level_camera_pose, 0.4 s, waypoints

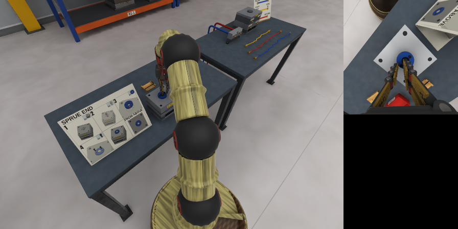R -44 738 773, 0 100 0, -100 0 3, 16. Camera 910, 0 79 62, 100 0 0
R489685443500600500400500503016

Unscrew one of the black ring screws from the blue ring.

R489685443500600500443500582016
